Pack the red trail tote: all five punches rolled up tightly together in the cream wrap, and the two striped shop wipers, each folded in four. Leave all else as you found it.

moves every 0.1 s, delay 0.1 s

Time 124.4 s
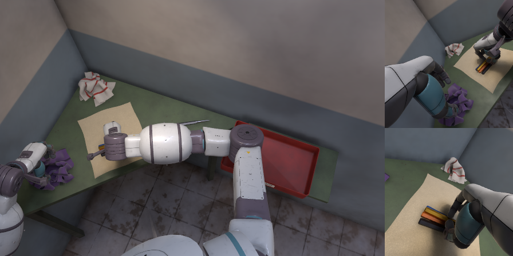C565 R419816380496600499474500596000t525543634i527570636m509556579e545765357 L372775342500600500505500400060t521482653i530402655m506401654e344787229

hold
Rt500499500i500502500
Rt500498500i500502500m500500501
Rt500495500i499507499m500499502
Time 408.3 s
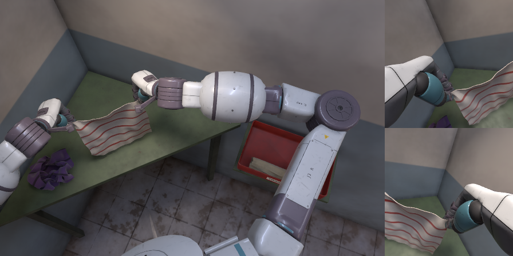C565 R453747393475597500456489589000t518553653i530562655m506560654e594700352 L397745370514598514533508406000t520450653i530438655m506442653e323721252

hold
hold
hold
R500499500
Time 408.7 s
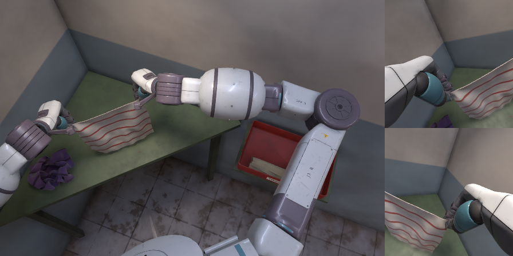C565 R454746393478598498455491589000t518553653i530562655m506560654e594699352 L396745369513598514532509406000t520450653i530438655m506442653e323721251

hold
hold
hold
hold
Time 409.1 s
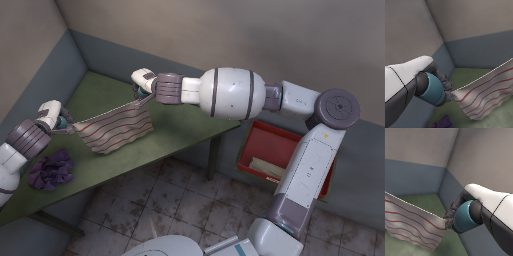C565 R454746393478597498455491589000t518553653i530562655m506560654e594699352 L396745369513598514532509406000t520450653i530438655m506442653e323721251

hold
hold
hold
hold
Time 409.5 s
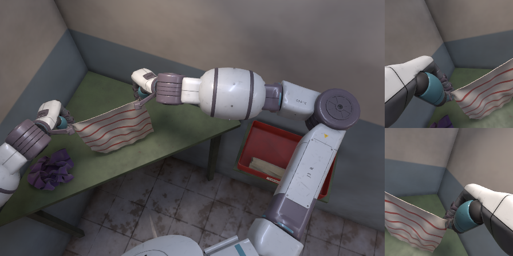C565 R454746393478597498455491589000t518553653i530562655m506560654e594699352 L396745369513598514532509406000t520450653i530438655m506442653e323721251

hold
hold
hold
hold
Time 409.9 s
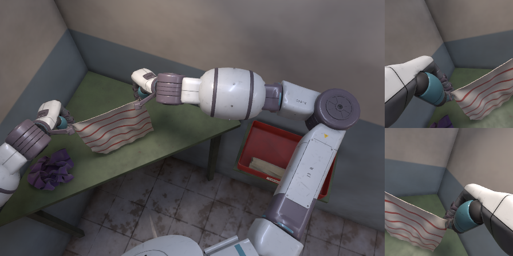C565 R454746393478597498455491589000t518553653i530562655m506560654e594699352 L396745369513598514532509406000t520450653i530438655m506442653e323721251

hold
hold
hold
hold
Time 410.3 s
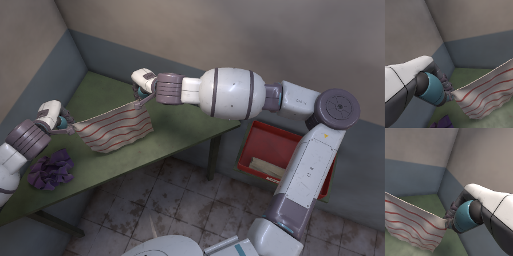C565 R454746393478597498455491589000t518553653i530562655m506560654e594699352 L396745369513598514532509406000t520450653i530438655m506442653e323721251

hold
R499501503 L499500502
R498501506 L498501505
R496501511 L496501510
R494502515501500500500 L493502515501500501500
R492502520e489499506 L492502520
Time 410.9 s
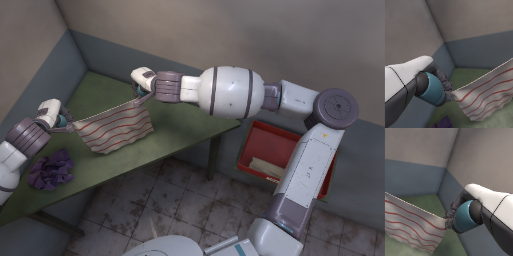C565 R453746396478597498455491589000t518553653i530562655m506560654e592699353 L395746371513598514532509406000t520450653i530438655m506442653e323721252

R491503522501499500500e489498506 L491503522e504500510
R490502523 L490502523501499500500
R491501523502500501500 L490500523502499501500
R491503522 L490503522502500501500
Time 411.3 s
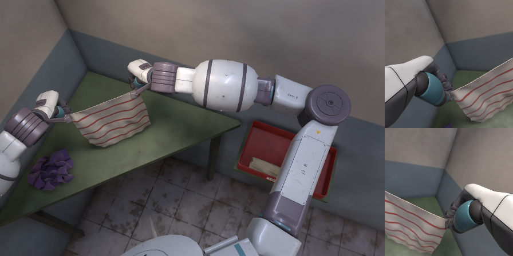C565 R449746405478598499454490588000t518553653i530562655m506560654e588699356 L392746380513598515533510406000t520450653i530438655m506442653e325722256

R491502523 L490502522
R491502523502500501500 L490502523502500500500
R491502522e488499506 L491503522e504499509
R492504520502500501500 L491504520502500501500
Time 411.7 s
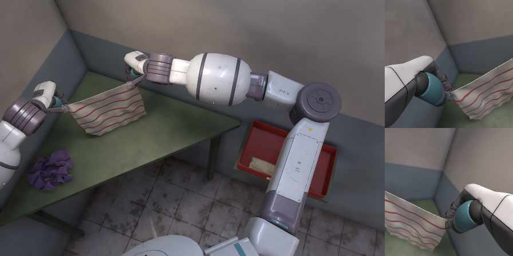C565 R445747414477597501454488588000t518553653i530562655m506560654e583701358 L388747389512598516532512406000t520450653i530438655m506442653e327723260

R493504516 L493504516
R496509509502501501500 L496508509502500501500
R499511503503501501500 L498511503503500501500
R502514497 L501513497
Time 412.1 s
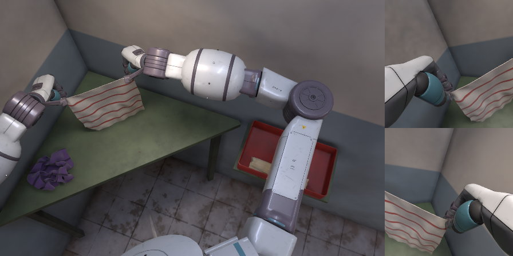C565 R442750421476597503455486588000t518553653i530562655m506560654e579701360 L385749396511598518532514406000t520450653i530438655m506442653e328724263

R503512494502500501500 L503513493502500501500
R504512491 L504512491
R505511489501500500500 L505510490501500500500
R505508488e507502497 L505508489
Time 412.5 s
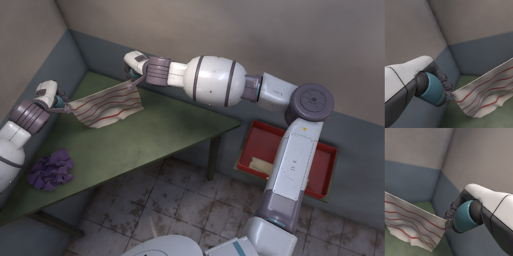C565 R443755419475597506455483588000t518553653i530562655m506560654e581705359 L385755394510597521532517407000t520450653i530438655m506442653e328727261

R505507488e506500497 L505508487
R505506488e506500497 L505507487
R505506487 L505506487
R505508487 L505509487
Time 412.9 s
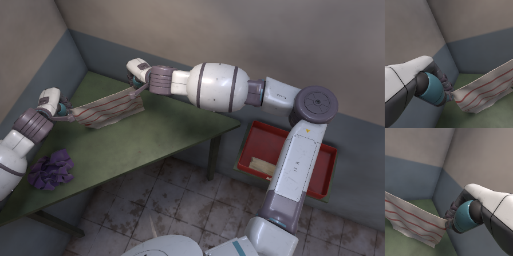C565 R445758414475597506455483588000t518553653i530562655m506560654e584705358 L387758389510597522532518407000t520450653i530438655m506442653e326729257

R505509487 L505509487
R506511486 L506511486e497502492
R506512485 L507512485e497502491
R507513484 L507513485e497504491
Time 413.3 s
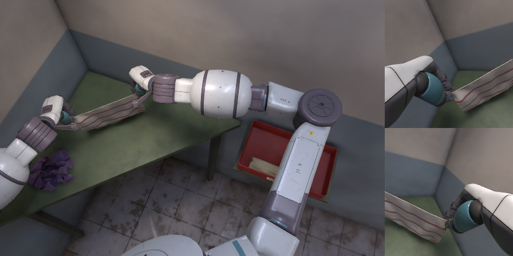C565 R447762409475597506455483588000t518553653i530562655m506560654e587708357 L390762384510597522532517407000t520450653i530438655m506442653e325730254

R507514484500499500500 L506514484e497507489
R507516484 L507516484e498507491
R506515484 L507515484e498505491
R506516484 L507515484
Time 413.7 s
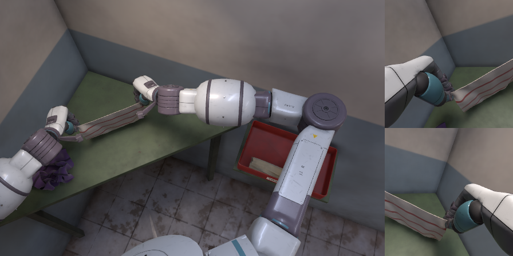C565 R450767402475597507455482587000t518553653i530562655m506560654e591710355 L392767377510597522532518407000t520450653i530438655m506442653e324733249

R507515484 L506515484
R507515484 L507515484
R507515484 L507515484
R506515484e506504496 L507515484
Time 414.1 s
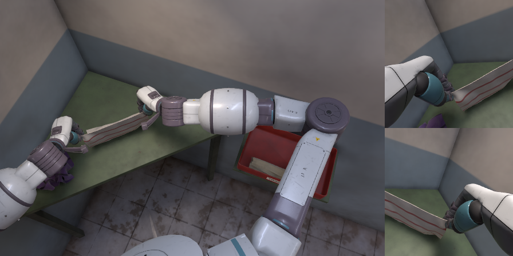C565 R453774395475597506455482588000t518553653i530562655m506560654e594714353 L395774370510597522532518407000t520450653i530438655m506442653e323736245

R506515484 L507515484
R506515484 L506515484
R507515484 L507516484
R506513486 L506513486
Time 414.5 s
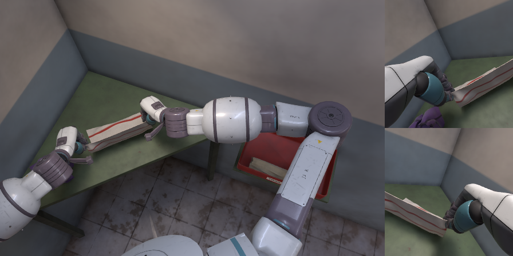C565 R456780389475597506455482588000t518553653i530562655m506560654e597716351 L398780364510597522532517407000t520450653i530438655m506442653e322738241

R505512488 L506512488
R504509491 L503508492
R503506494 L502506495e499499498
L501502497
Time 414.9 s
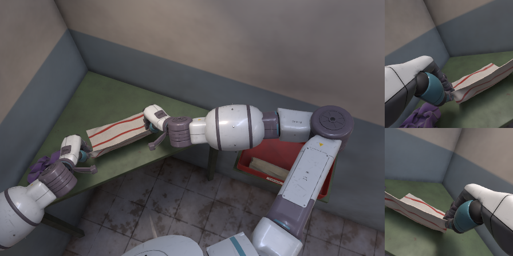C565 R458785384475597506455482587000t518553653i530562655m506560654e599719349 L400785359510597522532517407000t520450653i530438655m506442653e322741238

hold
L500500500
hold
hold
hold
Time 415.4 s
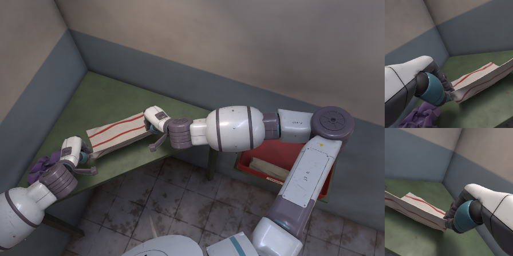C565 R458786383475597506455483588000t518553653i530562655m506560654e600720349 L401785358510597521532517407000t520450653i530438655m506442653e322740238

R499500502499500500500 L499500502499500500500
R498501504498501499500 L498501504498500500500
R497502509497501497500e492495506 L497502509497499499500
R495503512496501496500e487492509 L495503513495499499500
R493504515495501496500e485492510 L494503517493500499500
